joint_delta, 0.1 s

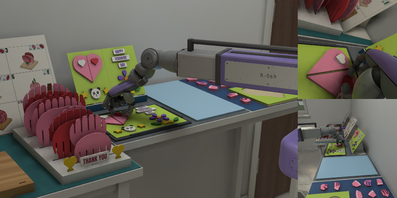R joints -8 87 111 14 -52 -24, 728 146 5, 0 0 -100, 89 45 0, 2, tips 18 31 104, 19 64 104, 7 33 70, -7 28 64, -18 30 57. Torso joints 546. Base. Camera -303 1308 601, 58 -75 -33, -78 -62 2

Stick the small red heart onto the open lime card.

R499508499497491504503t500499500i500501501m500500500r500500500l500500500 B500500500
